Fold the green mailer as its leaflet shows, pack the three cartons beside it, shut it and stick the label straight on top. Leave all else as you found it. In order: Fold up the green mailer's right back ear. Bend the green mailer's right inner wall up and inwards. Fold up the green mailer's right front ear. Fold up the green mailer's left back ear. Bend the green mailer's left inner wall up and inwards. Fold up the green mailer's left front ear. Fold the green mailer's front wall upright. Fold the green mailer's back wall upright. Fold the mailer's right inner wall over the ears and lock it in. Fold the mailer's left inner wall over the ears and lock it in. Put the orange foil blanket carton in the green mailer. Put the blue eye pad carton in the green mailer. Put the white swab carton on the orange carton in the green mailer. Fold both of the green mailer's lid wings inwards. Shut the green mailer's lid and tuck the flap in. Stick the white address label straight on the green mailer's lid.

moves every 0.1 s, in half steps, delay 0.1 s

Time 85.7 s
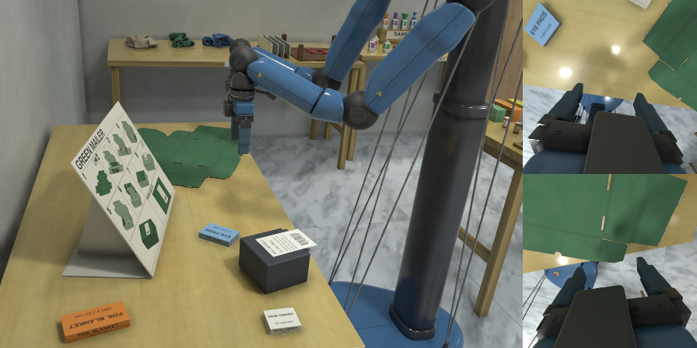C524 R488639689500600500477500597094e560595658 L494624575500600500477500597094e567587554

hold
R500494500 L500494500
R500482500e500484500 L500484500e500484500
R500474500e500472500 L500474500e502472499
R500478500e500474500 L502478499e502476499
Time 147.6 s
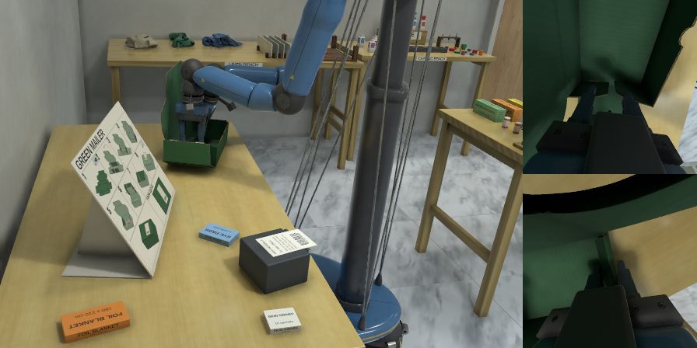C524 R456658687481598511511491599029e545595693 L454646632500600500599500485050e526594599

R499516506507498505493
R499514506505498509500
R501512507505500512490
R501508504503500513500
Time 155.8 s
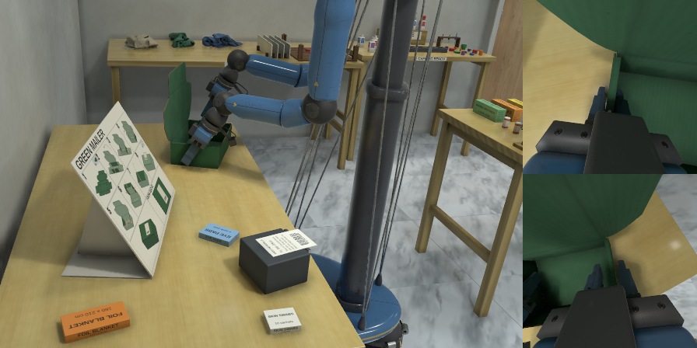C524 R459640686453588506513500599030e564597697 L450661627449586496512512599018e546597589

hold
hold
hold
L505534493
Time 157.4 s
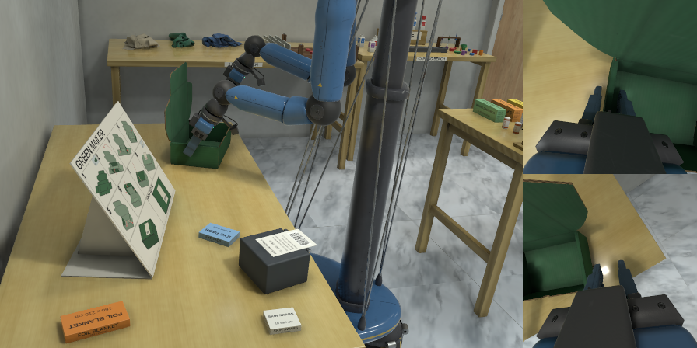C524 R473630705453588506513500599030e577596695 L452650628453588505511500599030e549597588

R498502501 L500418456500494497500
L503438415500488497500
L507460388500486497500
L509476376500484497500
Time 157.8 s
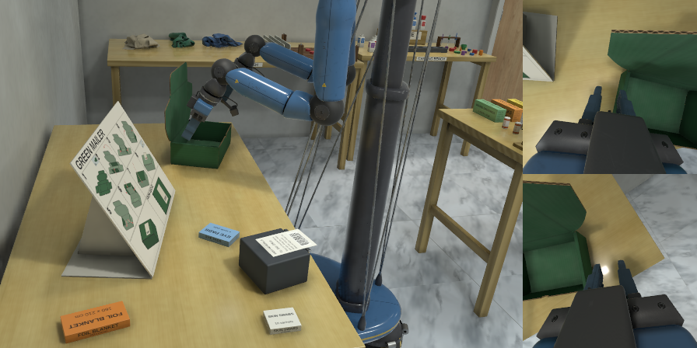C524 R473630705454588506513500599030e578595695 L452633612455589503504499600030e553596587

L508486372500484497500
L507490373499484498540
L507492373497484497540
L507496373499484496540
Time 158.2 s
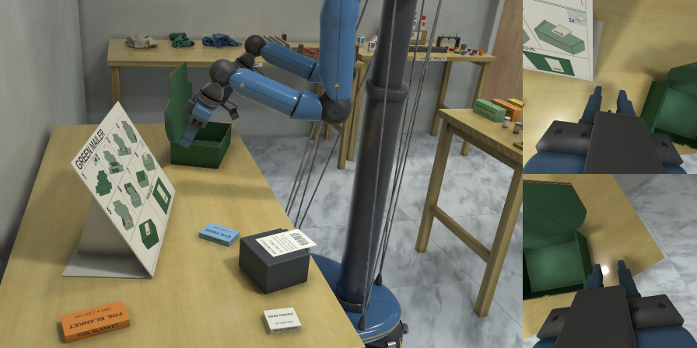C524 R473630705454588506513500599030e578595695 L453630588456590498494499600030e557596589

L506498371500484497540
L507498370497484497540
L508500372497484497534
L508500372499484496500
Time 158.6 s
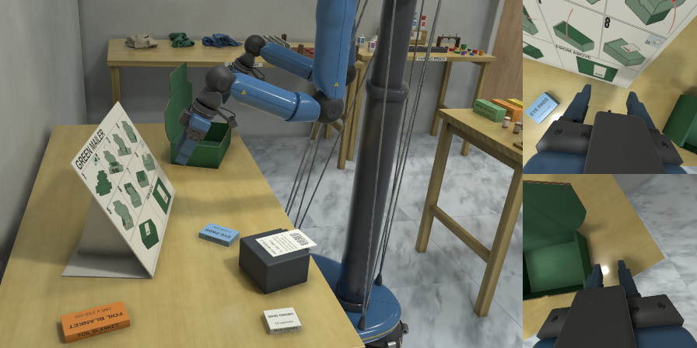C524 R473630705454588506513500599030e578595695 L455630560459591494482499598070e552597592

L508502372499484496500
L507502370500484497500
L508504372500484497500
L508504372497484497500
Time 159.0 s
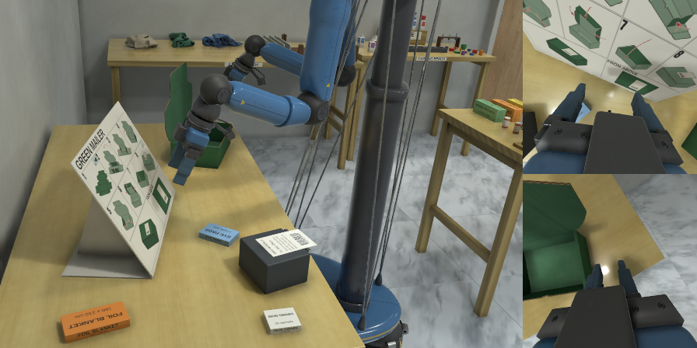C524 R473630705454588506513500599030e578595695 L456630531461592490471498596086e541597586

L508504372497484497500
L507504376499484496500
L507504398500488497500
L506504428499492498500
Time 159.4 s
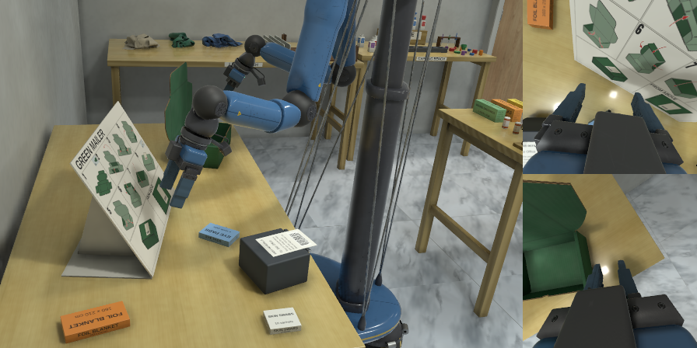C524 R473630705454588506513500599030e578595695 L457631502465593486460499592086e529593570

L504500461499494498500
L501498489
hold
hold
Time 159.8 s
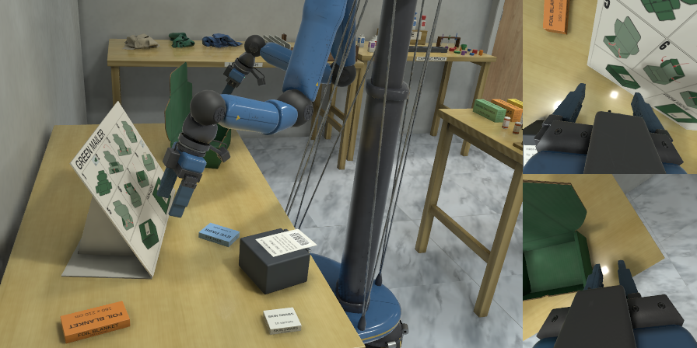C524 R473630705454588506513500599030e578595695 L458631497466593484457500590086e528592567

hold
hold
R502500499
R504498499 L502500499
L502500499
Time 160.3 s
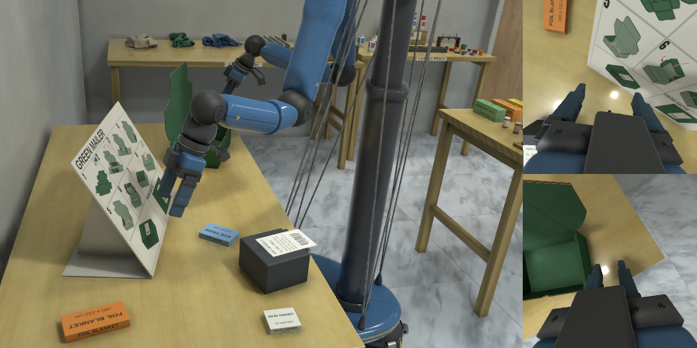C524 R473630705454588506513500599030e578595695 L458631497466593484457500590086e528592567

hold
hold
B500502500
B501509501
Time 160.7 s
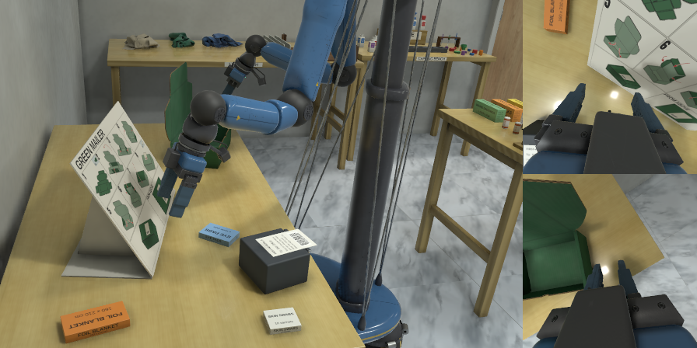C524 R473630704454588506513500599030e578595695 L458631497466593484457500590086e528592567

B503521502
B505532504
B506542505
B507548505
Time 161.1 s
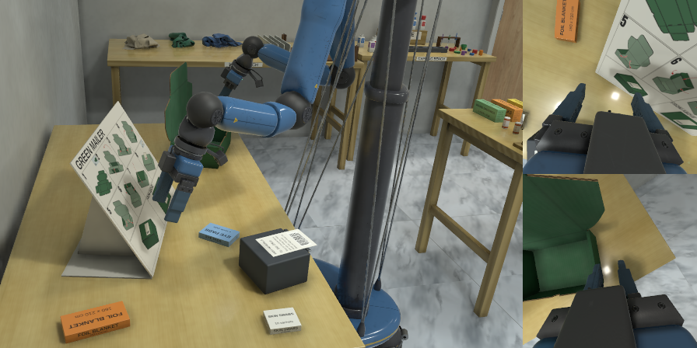C524 R469630691453588506512500599030e574595682 L456631484466593483456500590086e525592554

B507551506
B507550506
B506546505
B505539504
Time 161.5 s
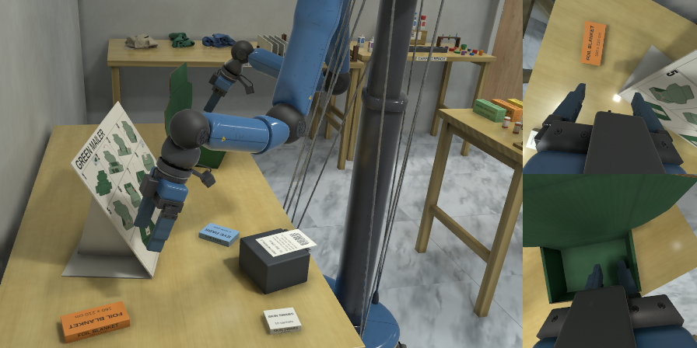C524 R462630669454588505511499599030e568595665 L452632461467593483455500589086e521592536

B504530504
B503520503
hold
hold
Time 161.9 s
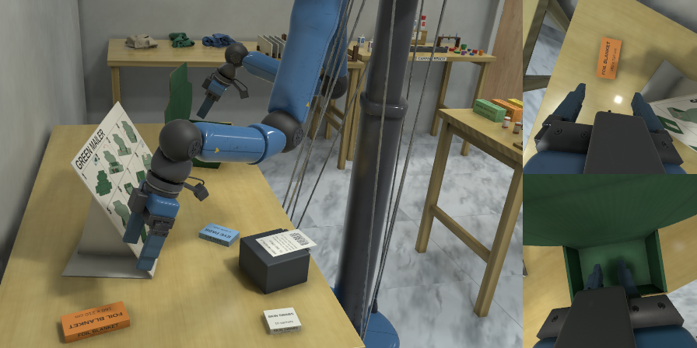C524 R458630656454588505510499600030e564595652 L451632448467593483454500589086e518592522

hold
hold
hold
hold
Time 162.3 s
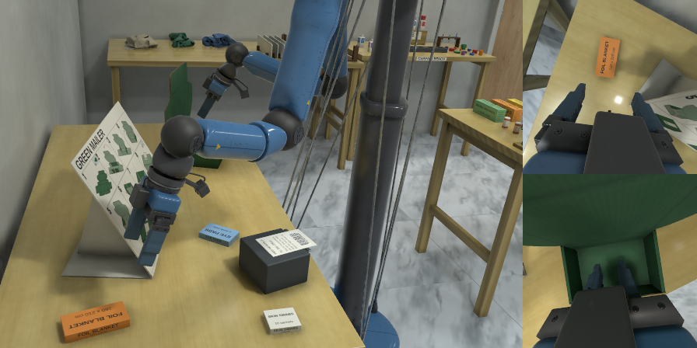C524 R459630658453588505510500600030e564595652 L451631450467593483454500589086e518592522

hold
hold
hold
hold
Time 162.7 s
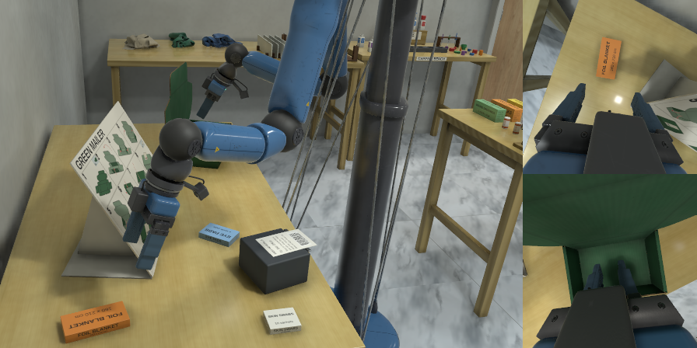C524 R459630657453588505510500600030e564595652 L451631449467593483454500589086e518592522

L478508482
L453524458
L444546448
L447564451
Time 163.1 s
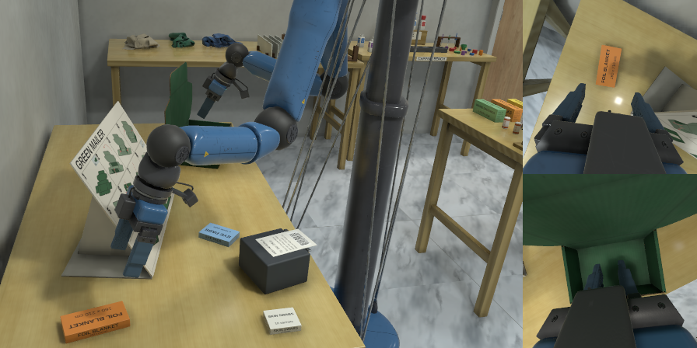C524 R459630657453588505510500600030e564595652 L443637442467593483454500589086e512588515

L459558466
L474542480
L488522492
hold
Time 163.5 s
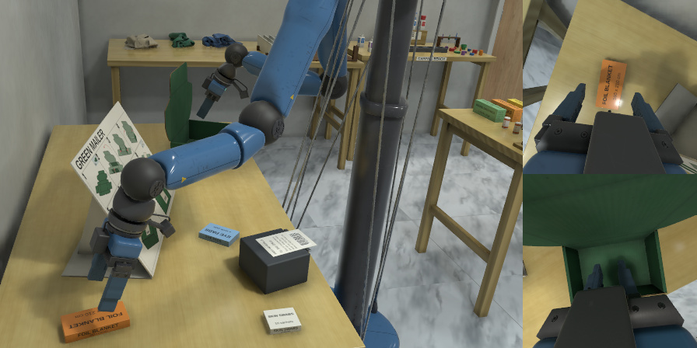C524 R458630657453588505510500600030e564595652 L436647437467593483454500589086e506584509

hold
L502500499
hold
hold
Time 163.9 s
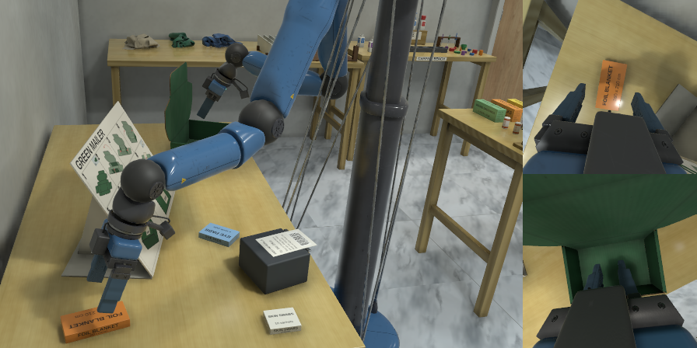C524 R459630657453588505510500600030e564595652 L436647437467593483454500589086e506584509

hold
L499498498
hold
hold
hold
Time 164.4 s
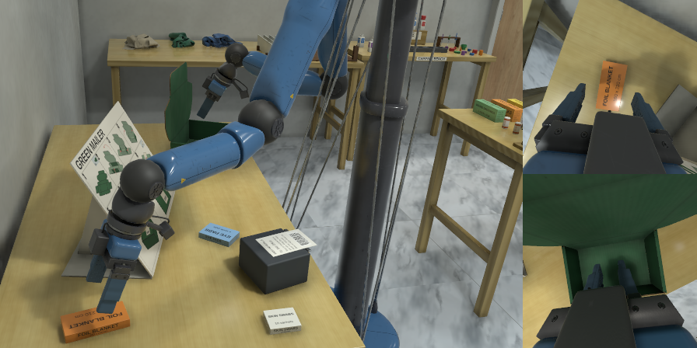C524 R459630657453588505510500600030e564595652 L436647437467593483454500589086e506583508

L497526503
L493552504
L488560502
L487556497498500501484
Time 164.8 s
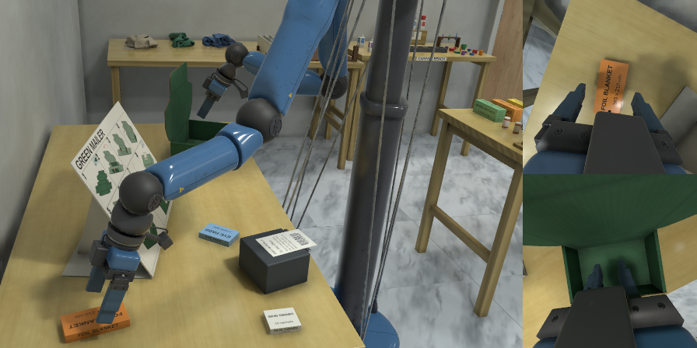C524 R459630657453588505510500600030e564595652 L435656437467593483454500589086e503582506

L493540498
R499498498500496500510 L496518498500500500463
R500488490503478503500 L500506500
R498478481508456506500 L501496502
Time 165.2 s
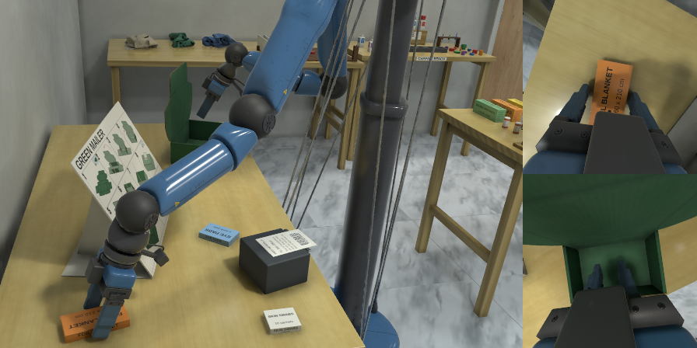C524 R458629656452588502502499600030e564595651 L433662437467593483454500589060e501579504

R497470474509438508500 L505480503
R496466470510428510500 L508460504
R496464467512424511500 L512440505
R497464468512422508500 L516424513
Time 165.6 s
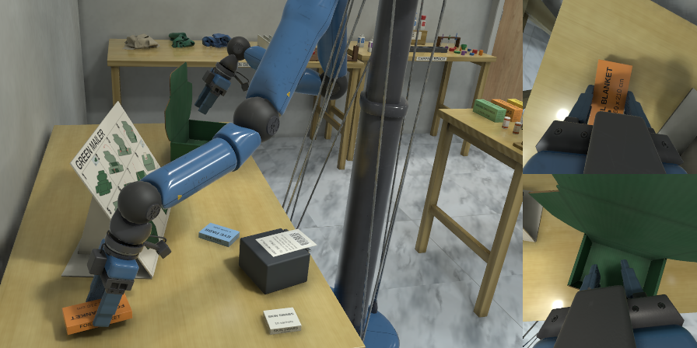C524 R458622650450585483452489587040e563596650 L435654437467593483454500589056e505583508

R497464468512422508500 L520406530500506503490
R500464469510424510500 L519394549500514503500
R500464469510424510500 L518390563501516502500
R500466472510426510500 L514392571501516502500
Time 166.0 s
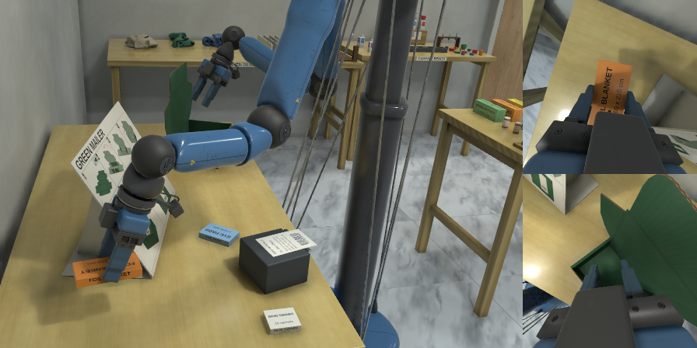C524 R457615643459584466416479551040e556596651 L439634445464592484460500592056e510588515

R502474477509440508500 L513394575500516503500
R502482483507456505500 L514400579500518503500
R501490492503476503500 L518416591501518502500
L521434604503516503500
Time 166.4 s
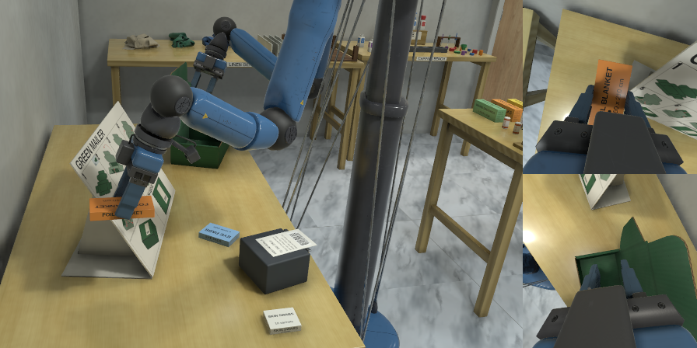C524 R457609639470585456405472511040e545597653 L443610465461591489473500596056e516592524

L523462616503516503500
L523488626500518503500
L522514627500518503500
L522534624501516502500
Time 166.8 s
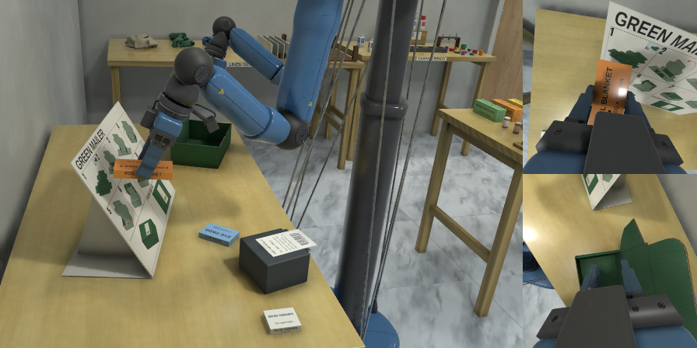C524 R457609639470585456405472511040e545597653 L448605489458590493484500599056e523595534

L521548620503516503500
L521556617501518504500
L521562614501518504500
L520566613501516504500
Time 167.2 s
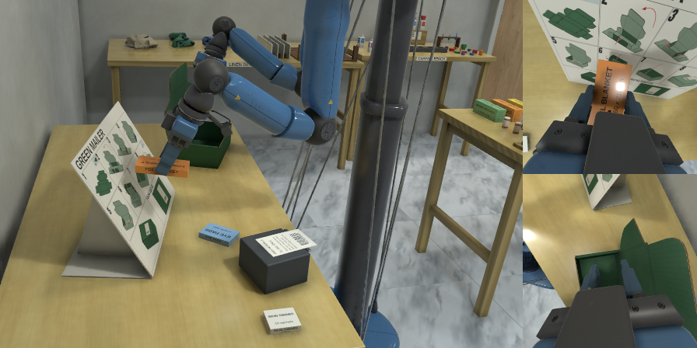C524 R457609639470585456405472511040e545597653 L453616515455589498496500600056e541597548

L519570611500516503500
L518572604500516503500
L516560583503514503500
L513544559501510502500
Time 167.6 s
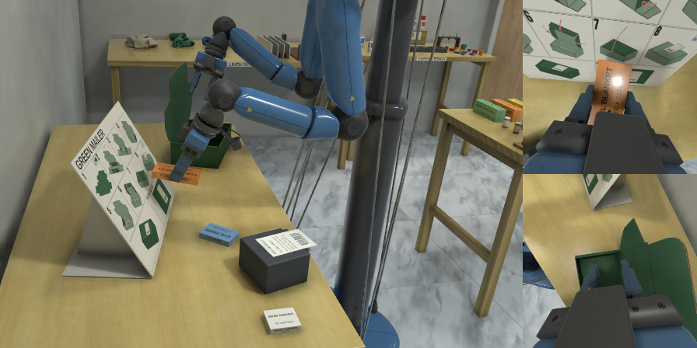C524 R457609639470585456405472511040e545597653 L457631538454589503507501600056e560593550

L505524532501506502500
L500508510
L501502502
hold
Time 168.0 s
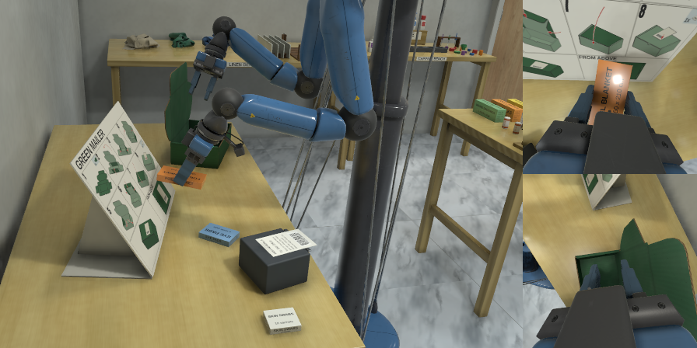C524 R457609639470585456405472511040e545597653 L458636544453588505511500599056e565592548

hold
hold
hold
L498498501
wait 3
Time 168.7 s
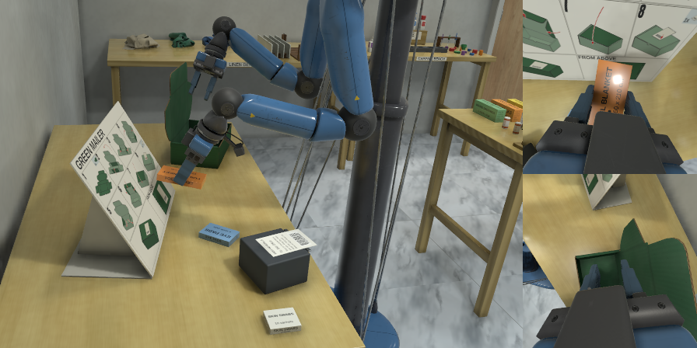C524 R457609639470585456405472511040e545597653 L458635544453588505511500599056e565592548

B500498500
B498491500
L501500502 B495481500
B493472500
B492464500
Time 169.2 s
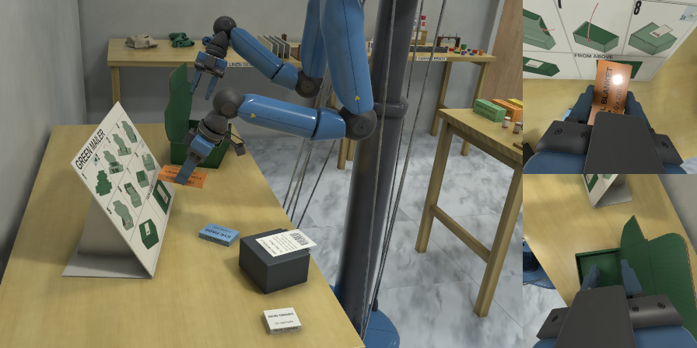C524 R459609643471585456404472511040e547597660 L460636549453588506511499599056e568592555

B491459500
B490456500
B489455500
B490457501
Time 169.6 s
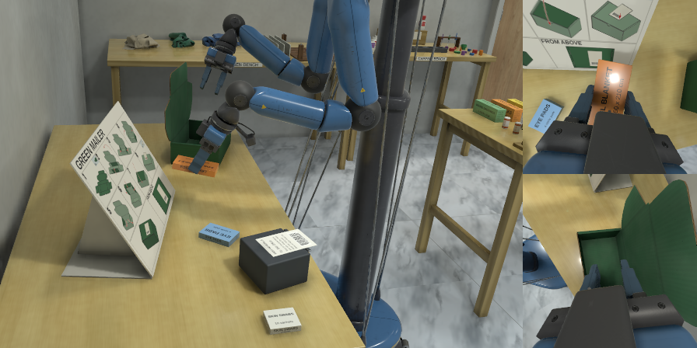C524 R466609663470585456405472511040e554597679 L467636568453588505511500599056e574592574

B491461501
B492467500
B494474500
B496483500
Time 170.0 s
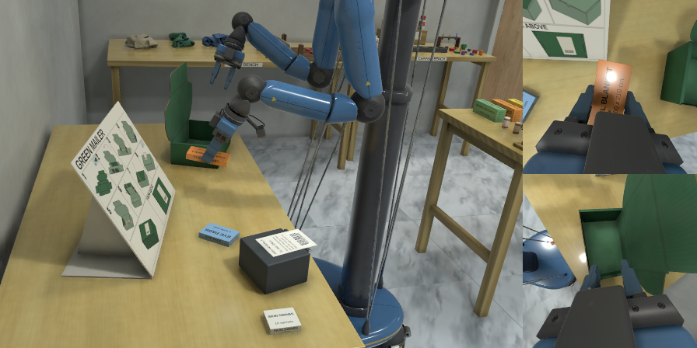C524 R471609677470585456405472511040e558597691 L472635583453588505511500599056e579592586

B498492500
hold
hold
hold
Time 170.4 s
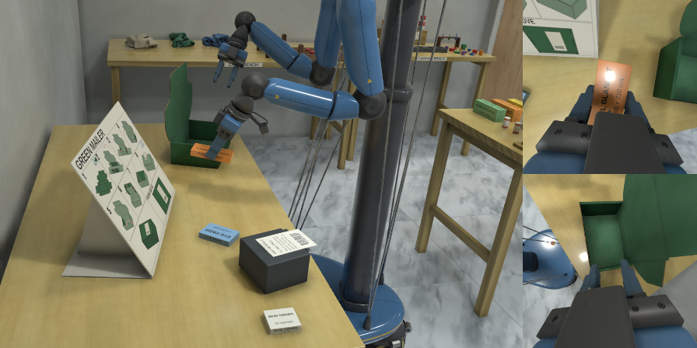C524 R473609681470585456405472511040e560597695 L474636587453588505511500599056e580592590

hold
hold
hold
hold
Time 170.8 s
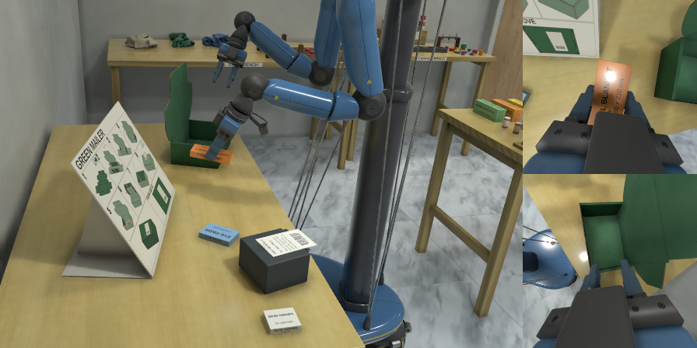C524 R473609681470585456405472511040e560597695 L474636587453588505511500599056e580592590

hold
L491500533500500497500
L483502574
L476500597499500496500
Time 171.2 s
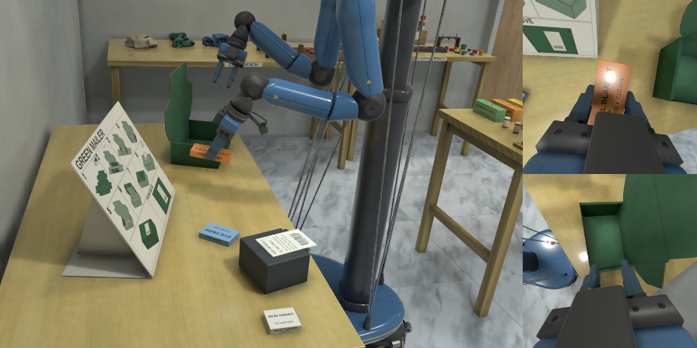C524 R473609681470585456405472511040e560597695 L473636590454588505511500599056e579592588

L474498610501500494500
L473496618501502494500
L474494617501502494500
L474490617502500493500
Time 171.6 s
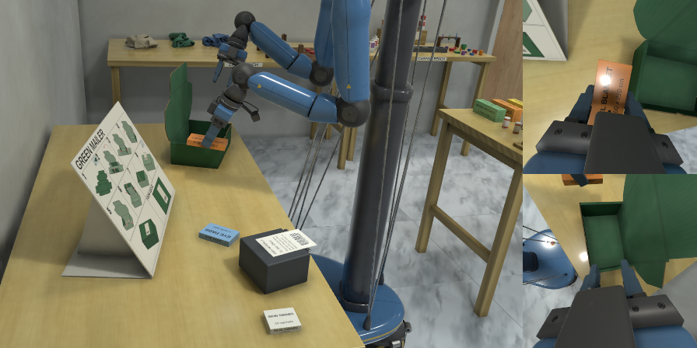C524 R473609681470585456405472511040e560597695 L467636613457590504511501599056e566595582

L475488614501500492500
L474506607499502493500
L474528591501502494500
L479550553
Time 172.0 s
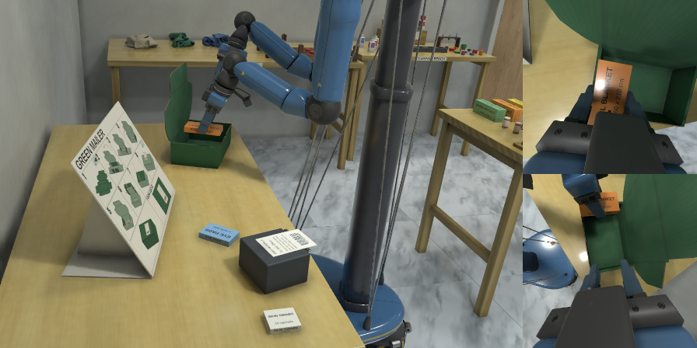C524 R473609681470585456405472511040e560597695 L462635638462592504511501599056e548597590

L484566516
L489572499
L489570496
L490558498
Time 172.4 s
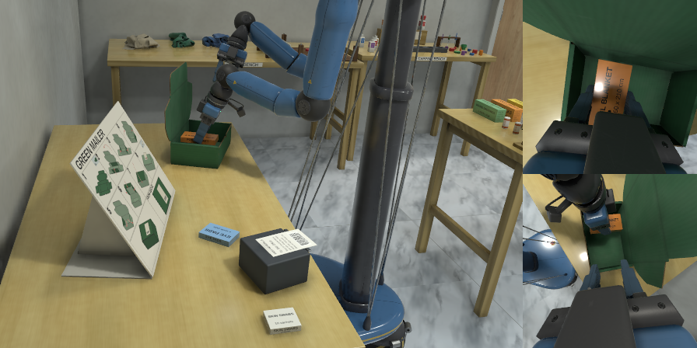C524 R473609681470585456405472511040e560597695 L458651646463593504511500599056e543596594

L492540499
L494528499
L496522498
L497514497
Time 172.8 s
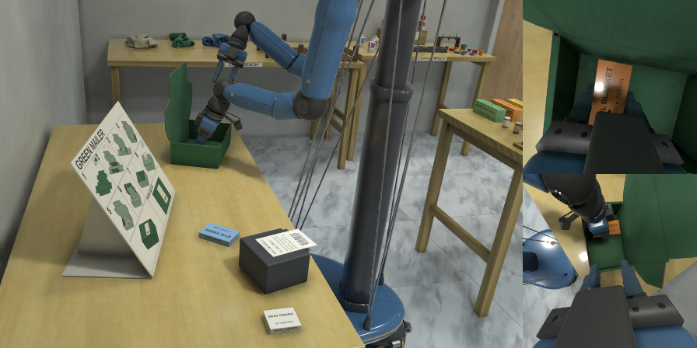C524 R472609681470585456405472511040e560597695 L456660646463593504511500599056e541596595

L500506497500500500513
L500502500
hold
hold
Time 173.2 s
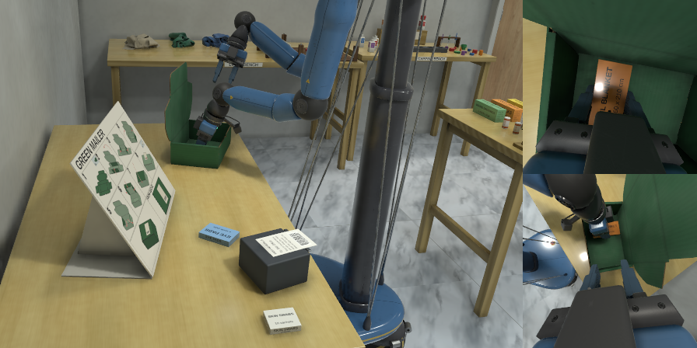C524 R473609681470585456405472511040e560597695 L456661646463593504511500599056e541596595

hold
L502500499
L502496499
L500476500
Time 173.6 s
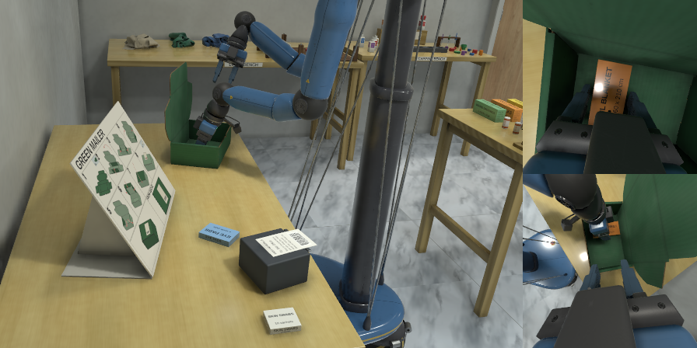C524 R473609681470585456405472511040e560597695 L456661646463593504511500599069e541596595

L503452500
L509436498
L514428499
L517424499
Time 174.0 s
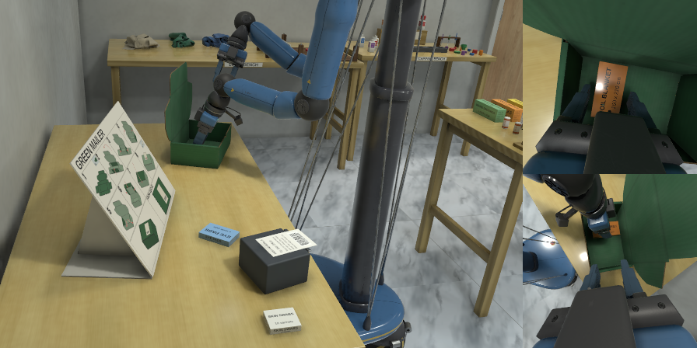C524 R472609681470585456405472511040e560597695 L457650645463593505512500599069e543596594

R498500504 L518426490
R479500525 L515440452499504498500
R458498550 L512456410499508496500
R442498571 L507478386499508496500
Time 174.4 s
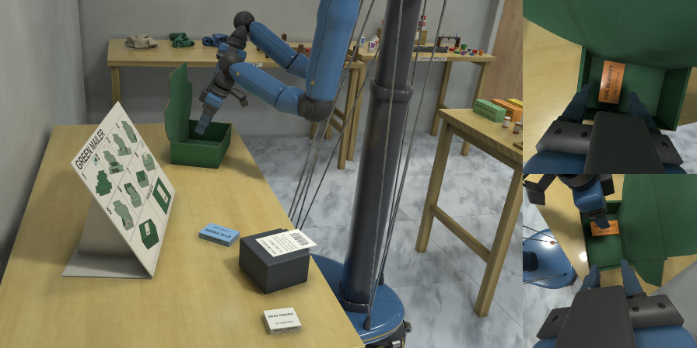C524 R469609685470585456405472511040e554596697 L461635638463593505514500599069e548597590

R432500581 L504496375497508497500
R431500586 L504506373497508497500
R434500583 L507508373499510498515
R445500568 L512510373499510498500
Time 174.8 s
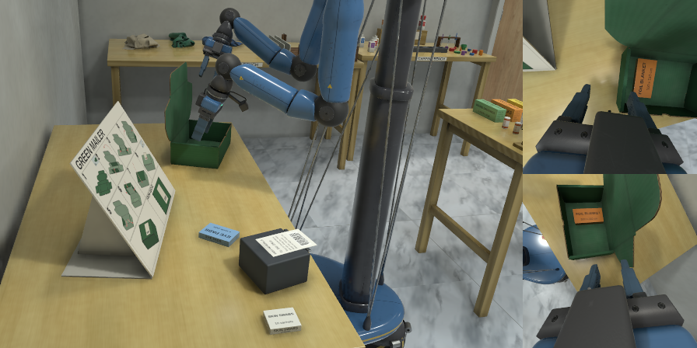C524 R457609701471585455404472510040e542594703 L462633614466594507520500598069e556597586

R461498547 L518514374497508497500
R481498524 L525516373497508497500
L529518375497508497500
L532518375497508497500
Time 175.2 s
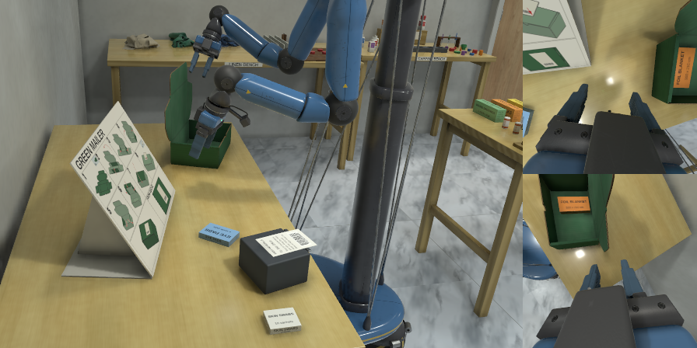C524 R448609712471585455404473510040e533590708 L465636587468594509527499596084e562596589

L536520377497508497500
R500500500 L537520379497508497500
L540522379497508497500
L542522378497510497500
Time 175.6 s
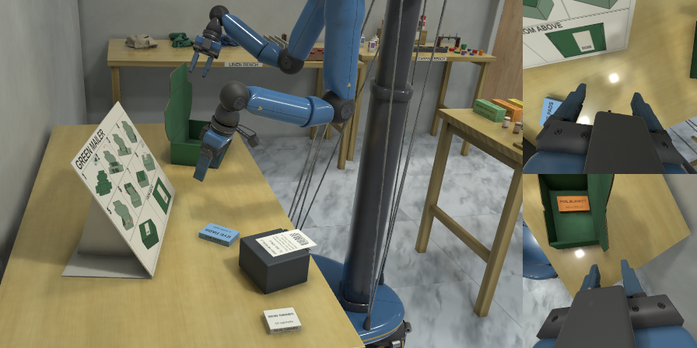C524 R448609712470585456405472511040e533591708 L474640556471595511534499594084e557597592

L546522379496510495500
L546522379496508495500
L545522385497508497500
L539518406497506497500
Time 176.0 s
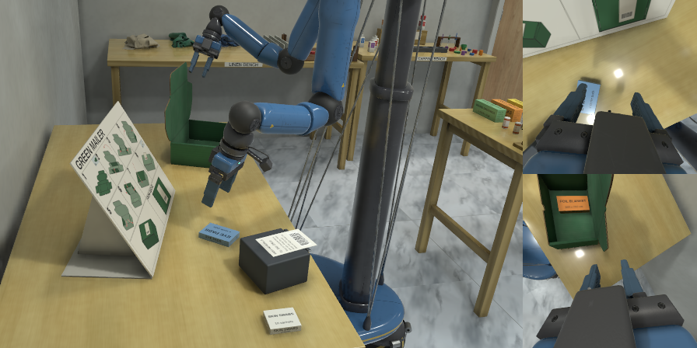C524 R448609712470585456405472511040e533591708 L482645533473596512540500591084e550597586

L528514433497504497500
L515508465
hold
hold
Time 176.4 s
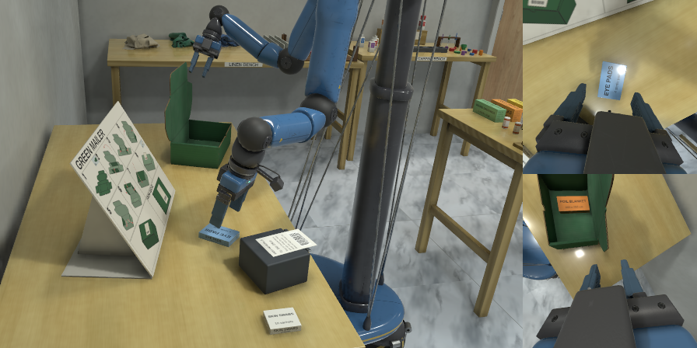C524 R448609712470585456405472511040e533591708 L488648518475596513544500590084e545596578

hold
L495524507
L490550510
L488560510
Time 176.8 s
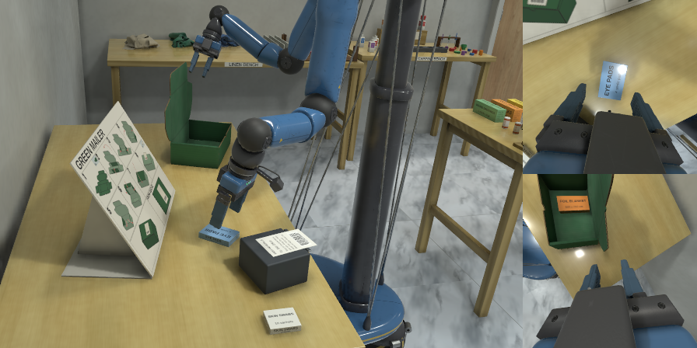C524 R448609712470585456405472511040e533591708 L488650518475596512544500590084e545596579

L488556510500498500484
L492538506
L497518503500500500463
L498506501
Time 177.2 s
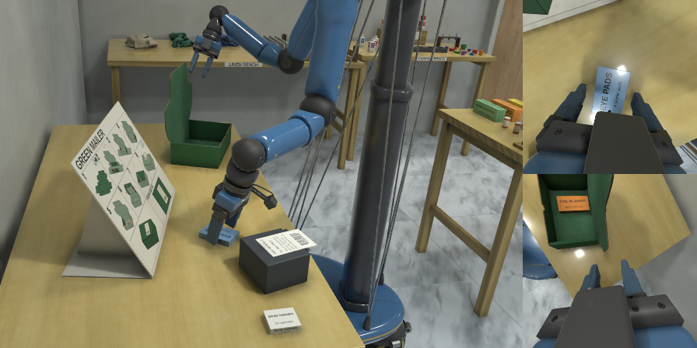C524 R448609712470585456405472511040e533591708 L485662520475596512543500590084e545596579

hold
L500500500
hold
hold
